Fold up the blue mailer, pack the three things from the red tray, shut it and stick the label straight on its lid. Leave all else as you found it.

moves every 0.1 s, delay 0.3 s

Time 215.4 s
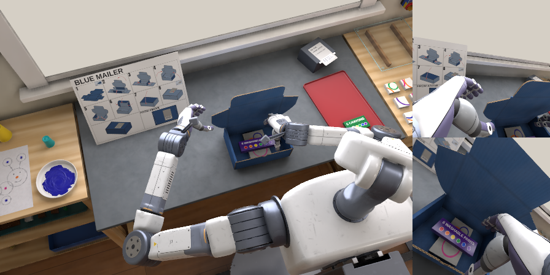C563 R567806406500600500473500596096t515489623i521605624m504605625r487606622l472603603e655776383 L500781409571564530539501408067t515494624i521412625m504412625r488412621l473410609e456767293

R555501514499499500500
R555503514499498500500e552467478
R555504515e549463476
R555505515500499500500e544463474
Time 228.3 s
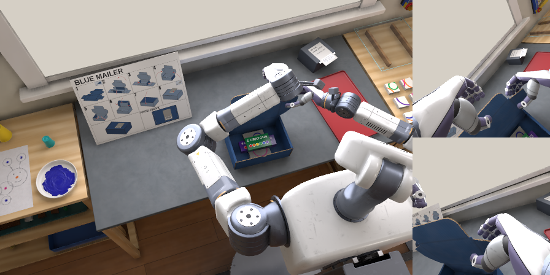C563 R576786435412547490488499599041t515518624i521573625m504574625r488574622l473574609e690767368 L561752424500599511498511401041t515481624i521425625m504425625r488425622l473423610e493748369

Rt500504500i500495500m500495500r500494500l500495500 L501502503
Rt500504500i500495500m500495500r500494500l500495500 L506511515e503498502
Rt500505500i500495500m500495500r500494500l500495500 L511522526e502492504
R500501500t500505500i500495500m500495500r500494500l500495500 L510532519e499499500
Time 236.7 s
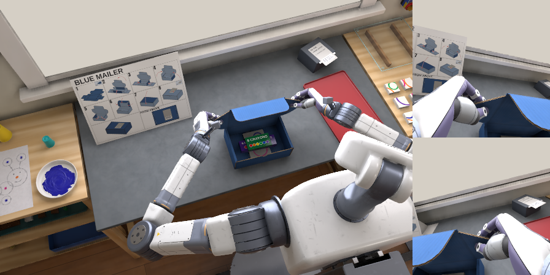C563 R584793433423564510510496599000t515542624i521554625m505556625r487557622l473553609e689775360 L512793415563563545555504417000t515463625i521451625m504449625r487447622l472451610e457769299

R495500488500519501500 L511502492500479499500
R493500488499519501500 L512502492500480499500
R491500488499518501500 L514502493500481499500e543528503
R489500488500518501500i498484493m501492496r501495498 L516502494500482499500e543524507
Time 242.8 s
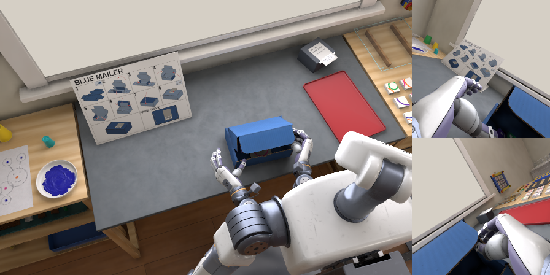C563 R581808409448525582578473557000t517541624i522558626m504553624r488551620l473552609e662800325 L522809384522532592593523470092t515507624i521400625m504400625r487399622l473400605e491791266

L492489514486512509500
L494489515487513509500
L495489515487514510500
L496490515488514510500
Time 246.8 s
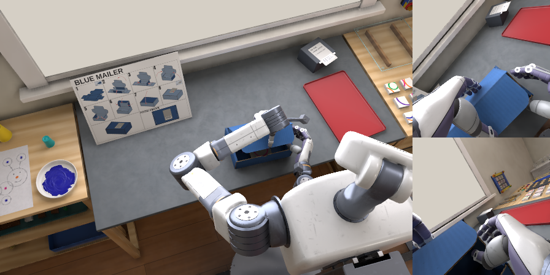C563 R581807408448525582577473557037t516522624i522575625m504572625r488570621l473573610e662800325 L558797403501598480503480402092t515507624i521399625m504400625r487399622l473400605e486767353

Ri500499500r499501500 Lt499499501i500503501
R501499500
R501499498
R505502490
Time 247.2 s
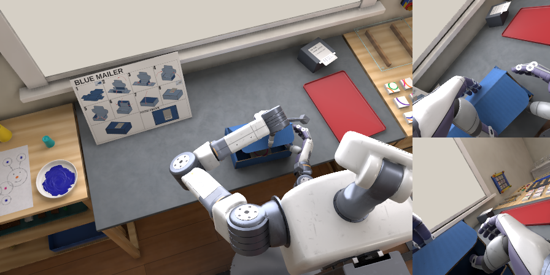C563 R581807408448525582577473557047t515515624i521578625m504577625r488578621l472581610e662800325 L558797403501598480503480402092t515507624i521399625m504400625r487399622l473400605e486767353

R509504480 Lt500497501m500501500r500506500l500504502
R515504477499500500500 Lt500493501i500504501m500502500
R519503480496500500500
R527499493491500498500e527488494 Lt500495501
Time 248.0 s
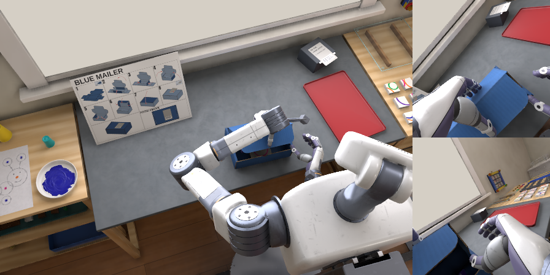C563 R592808400449533579577477559047t515515624i521578625m504577625r487578621l472581610e672796318 L558797403501598480503480402087t515502625i521399625m504401625r487405622l473404606e486767353

Lt500498500i500504501
Ll500501500
Lm500501500r500501500
Lt500498500
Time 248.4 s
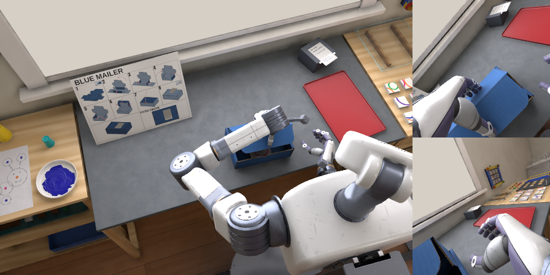C563 R600806402450543575576481562047t515515624i521578625m504578625r487578621l472581610e681791320 L558797403501598480503480402086t515503626i521401626m504402625r487405622l473404606e486767353

R502497507t500511500i500490500m500490500r500490500l500490500 L500502499502500501500i500506501l499500500
R506490519t500510499i500495500m500498500r500494500l500494500 L500504498506501501500m500501500r500501500
R510484529499497498500t499504500m500497500r500497500l500498500 L499506497511501501500t500497500m500502500l500501501
R510481531499492493500t500503500i500496500m500496500r500496500l500496500 L499508497513500500500r500501500
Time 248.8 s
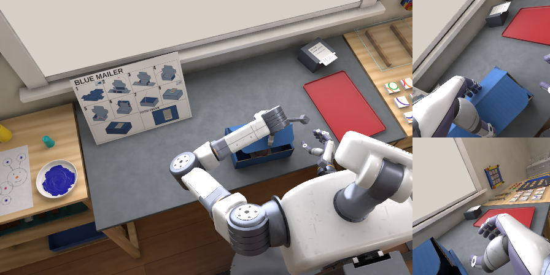C563 R600806402450543575576481562047t515516624i521577625m504577625r487578621l472580610e681791320 L558797403501598480503480402086t515502625i521400626m504402625r487406622l473405607e486767353

R509482527499488489500t500508499i500494499m500496500 L499509496515500500500t500497500r500501500
R506487519499485487500t502524493i500486497m500493498e528474530 L500510495516500500500t500497500i500504500m500501500r500502500l500502501
R503491512499484487500t500505499i500497499m500499499e527472527 L500510495516500501500m500502500e491508484
R501492508499484487500t501512496i500492498m500495499e525471524 L499511495517500501500i500504500r500502500e492508484
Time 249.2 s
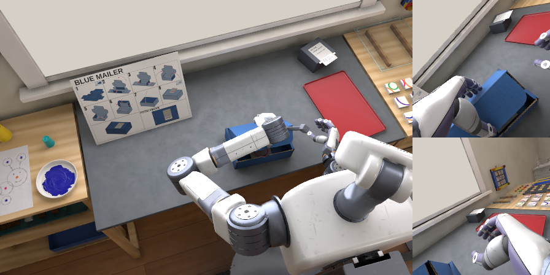C563 R604800413447547571570477567031t515524624i521570625m504571625r487571621l472573610e685788327 L558799403500600495503495400081t515500625i521404626m504404625r487406622l472405607e484769350

R500493506499485487500t499487504i500506502m500500502e522472521 L499510495517500500500t500497500i500505500m500502500r500502500l500501501e492508483
R500493506499484487500m500500501 L499510494516500500500m500502500r500502500l500502501
R500493507499484487500 L499509494516500500500t500497500i500505500r500502500
R500494507499484487500m500501500 L500510493518500501500t499497500i500506501m500502500r500502500l500502501
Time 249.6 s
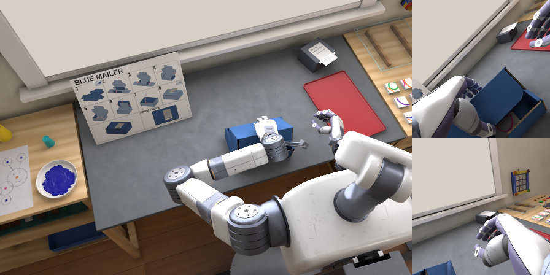C563 R605797417443558558549467581010t516538621i521561623m504566624r487568621l472570610e696778338 L558802402499598518502518402078t515499625i521405626m504406625r487408622l472407608e480773344

R500494506499484486500 L500511492519500501500r500502500
R500493506499484486500 L500511491519500500500t500496500i499508501m500503500
R500493507499484487500 L500510491515500500500t500495500m500504500r500502500e498508484
R499493507499484487500 L500510493509500500500t500494500i499508500m500504500l500501500
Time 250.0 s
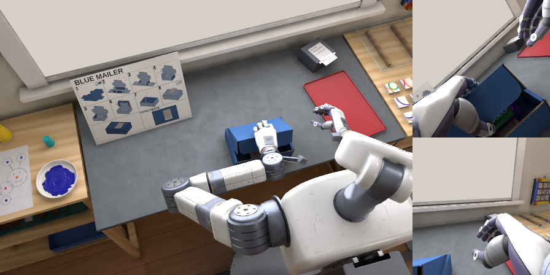C563 R604795420443569545524462589025t515527625i521567625m504567625r487568621l472570610e703766346 L558806400498591541503541409076t515497625i521405625m504407625r488411621l473409609e478777336

R499493507499485487500 L500509498500500500500t500492500i500509500m500505500r500502500
R499494507499485487500 L500508501492500500500t500491500i500511500m500505500r500503500l500502500
R499494506499484487500 L501507502485500500500t500490500m500506500
R499494507499484487500 L501508501481500499500t500489500i500513501
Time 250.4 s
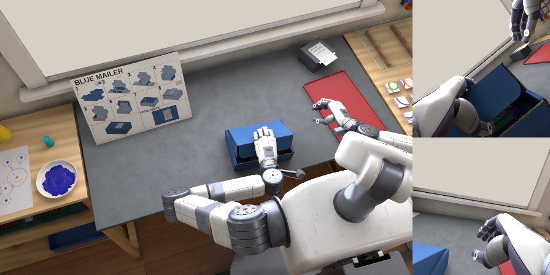C563 R604792422449580531496461592026t515526625i521567625m504567625r487568621l472570610e707755353 L558809398498583556502556417071t515494625i521407625m504408625r487412621l473411609e478780330

R499494508499484486500 L502509497481500499500t500487500m500507500
R499495507498484486500 L502506494486500500500t500490499i500511500m500507500r500502500l500503500e501496508
R499494505498486488500 L503504491490501500500t499498499i500505500m500504500l500504500
R499495504499488491500 L503504489491501500500t499501500m501503500
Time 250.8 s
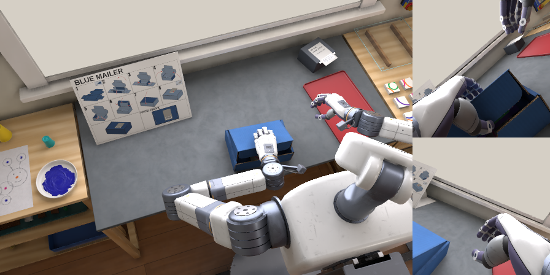C563 R604790424459589520469465589026t515526625i521567625m504567625r487568621l472570610e708746359 L558811397499591541503541409062t515489625i521412625m504413625r487414621l473413609e478780332

R499497502500492494500 L503505490492500500500t499501500r500501500
L502508493493500500500i500503500
L502510495494500499500t500495500i500505500m500505500l500501500
L501511496495500499500t501494500i500506500m500506500r500501500l500502500
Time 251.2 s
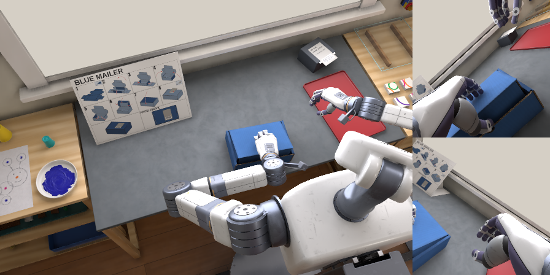C563 R604788425470595512448473581026t515526625i521567625m504567625r487568621l472570610e707740364 L559812394499596529503529404060t515489625i521414625m504413625r487415621l473416609e479779334

L501511497l500504500
L500511499498500500500i500504500m500506500l499504500
L500510500t501495499i500505499m500506499r500501500l499504500
Lt501494499
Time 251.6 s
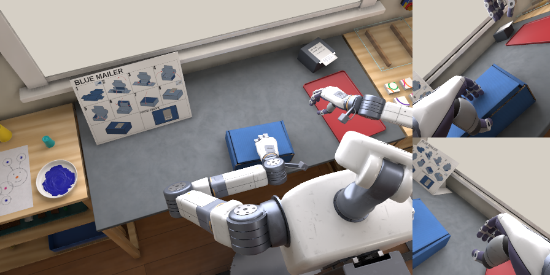C563 R604788425471595512447474580026t515526625i521567625m504567625r487568621l472570610e706740365 L559815391500598522503522403053t514485625i521418626m504416625r488416621l473418609e480779334

L500505500t500492499i500505500m500507500r500501500l500502500
Lt500491499i500506500m500506500r500502500
Lt500489499m500507500l500502500
Lt501488498i500507499m500508499
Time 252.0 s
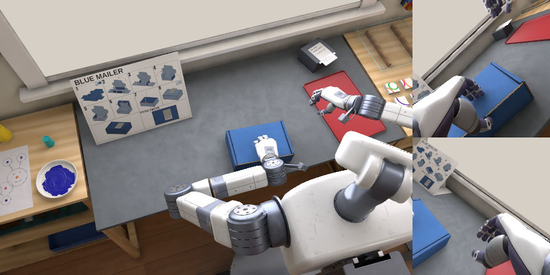C563 R604788425471595512447474580026t515526625i521567625m504567625r487568621l472570610e706740365 L560817391499598522503522402050t515484624i521420625m504418625r488417621l472422609e480780333

Lt501487498i500507499r500502500l500502500
R500501501 Lt500491499i500505500
R500501502 Lt500495499i500503500m500504500
Lt500497499i500502500m500502500
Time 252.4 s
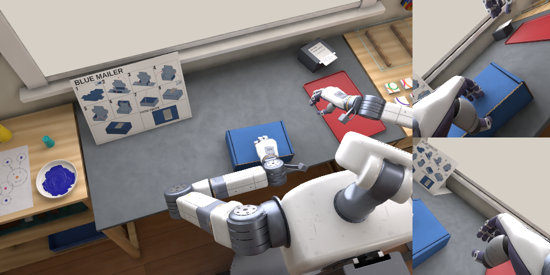C563 R604788425471595512447474580026t515526625i521567625m504567625r487568621l472570610e706740365 L560817391500598522503522403046t515483624i521423625m504420625r488419621l472424609e480780333

Lt500498500i500501500
R500501501 Lt500499500m500501501
Lt500499500i500499500
L499502501t500499500m500500501
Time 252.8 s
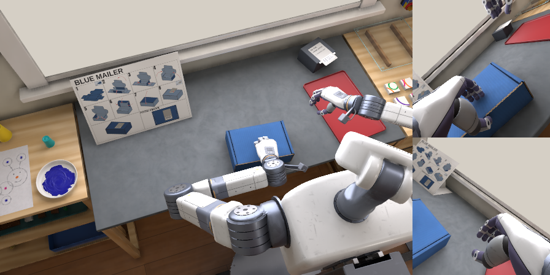C563 R604788426471595512447474580026t515526625i521567625m504567625r487568621l472570610e706740365 L560817391500598522503522403045t515483624i521424625m504423624r488420621l472425609e480780333

L499494500t501500500
L496484500498502500500e493491507
L481475501497508501500t500502500i500498500m500498500l500493500
R500500500500500499500 L465473502496515502500
L454474503495519502500
L452476504495520501500e447444478
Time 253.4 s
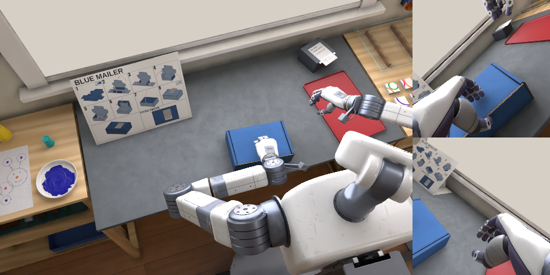C563 R605788426471595512447474580026t515526625i521567625m504567625r487568621l472570610e706740365 L559815391500598521502521402046t515484624i521423625m504423625r488420621l472425609e479779334

L452477505495520501500
R500500500 L453478505495520502500
L453477504494520502500
L452477504494520502500
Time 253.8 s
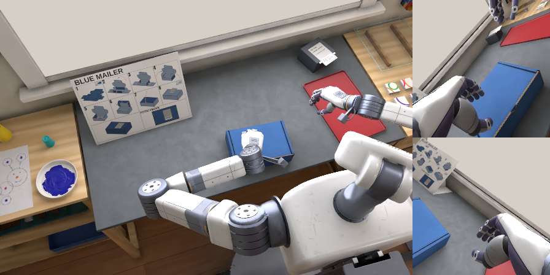C563 R604788426472595512446474580026t515526625i521567625m504567625r487568621l472570610e706740365 L543804392501599515478515403049t515485624i521421625m504421625r488420621l472418609e460761329

L452477504494520501500
L454479504495520501500
L462482504496517501500
L471486503497513501500
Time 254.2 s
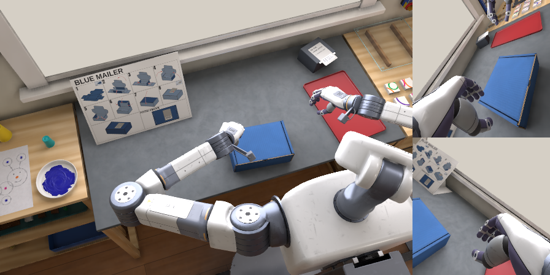C563 R605788426472595512447474580026t515526625i521567625m504567625r487568621l472570610e706740365 L524795393501600507452506413050t515485624i521421625m504421625r488420621l472418609e446740317

L485492501498508501500
L495497500
hold
hold
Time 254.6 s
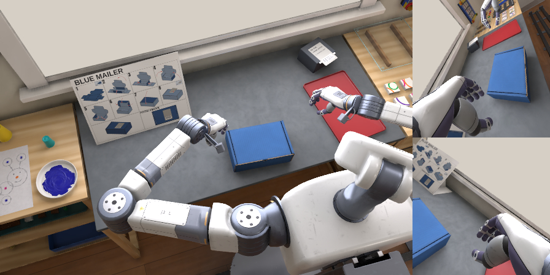C563 R604788426472595512446474580026t515526625i521567625m504567625r487568621l472570610e706740365 L508788395500600501433501426050t515485624i521421625m504421625r488420621l472418609e443731311

hold
B500499501
B500491510
L500500500 B501476526
B502460543
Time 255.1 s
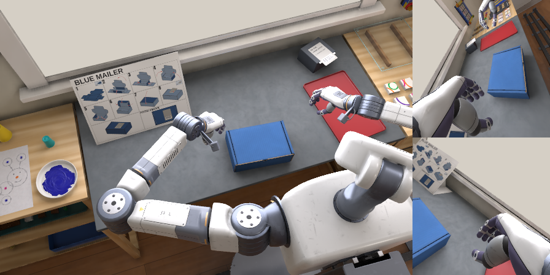C563 R604788426472595512446474580026t515526625i521567625m504567625r487568621l472570610e706740365 L506787395500600501431500428050t515485624i521421625m504421625r488420621l472418609e443731311

B502450554
L504499502499500500500 B500446558
L501500501 B497449555
B496459545
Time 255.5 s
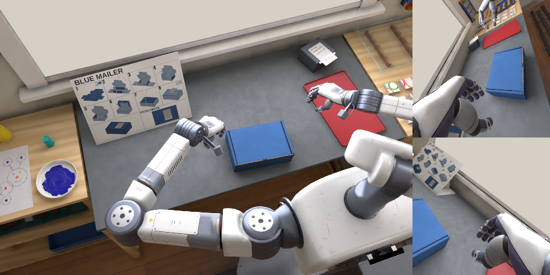C563 R603788430471595509439474575026t515526625i521567625m504567625r487568621l472570610e709740376 L508787390500600501438501422050t515485624i521421625m504421625r488420621l472418609e451731303

R498499498500500500500 B496475529
B498491511
hold
hold
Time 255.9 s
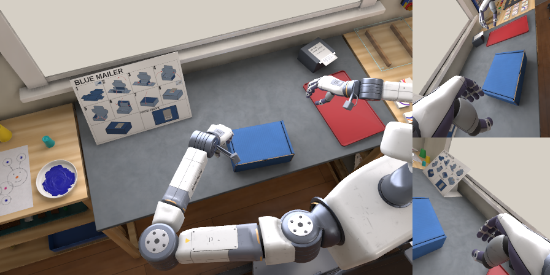C563 R603788436470595505429474566026t515526625i521567625m504567625r487568621l472570610e715740400 L515786383500600500450500414050t515485624i521421625m504421625r488420621l472418609e471731287

L499501500
hold
hold
hold
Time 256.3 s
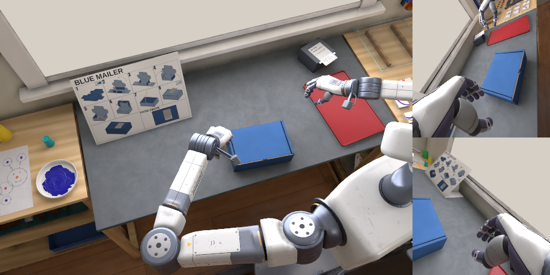C563 R602788436470595504428474565026t515526625i521567625m504567625r487568621l472570610e716740402 L514787382500600500451500413050t515485624i521421625m504421625r488420621l472418609e474731285

hold
R509500509502501500500 L501503505500504500500t500497500i500502500m500502500r500502500l500503500
R520500519503503501500 L505506510500509500500t500487500i500512500m500512500r500512500l500512500
R532501529505504501500 L508509515500514500500l500512500
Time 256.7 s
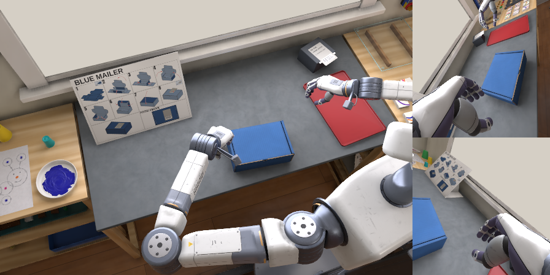C563 R602788436470595504429474565026t515526625i521567625m504567625r487568621l472570610e716740402 L515787382500600500450500413050t515485624i521421625m504421625r488420621l472418609e474731285

R536501534505505501500 L509510518500516500500t500489500i500511500m500512500r500512500l500512500
R538501537506505501500 L508511519500518500500t500499500i500501500m500501500l500505500
R538500536506505501500 L508511519500518500500t501492498i500504499m500503499r500505500l500505500
R538500535506505501500 L508512519500517500500t500498500i500504500m500505500r500504500
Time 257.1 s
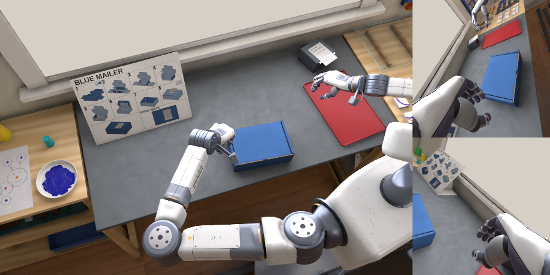C563 R611788444469595510431470566026t515526625i521567625m504567625r487568621l472570610e720737399 L517789386500600500439500421028t515474624i521432625m504431625r488431622l472429609e474733290

R538500536506505501500 L509511519500517500500t500498500i500503500m500505500
R538501536506505501500 L509511519500517500500t499500501i500502501
R538501536506505501500 L508511519500517500500t500493498i500503499m500502499
R538500536506505501500 L507510516500514500500t502478492i500511496m500506497
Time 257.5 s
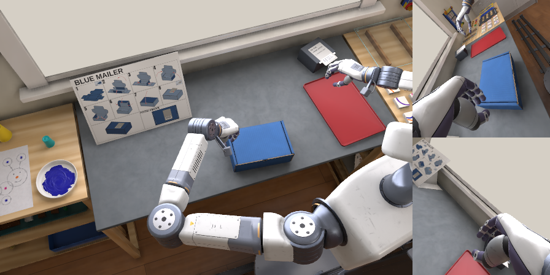C563 R627788459469593520437464568026t515526625i521567625m504567625r487568621l472570610e725730394 L520794394500600500421500438018t516469624i521436625m504436625r488437622l472435609e476737302

R538501537506505501500 L505507512501511501500t500495499i500503499m500502500
R538500537506505501500 L503504506501506501500t501489496i500507498m500504499
R537500535506505501500 Lt499512505i500495503m500497502
R531499530506505501500 Lm500497501
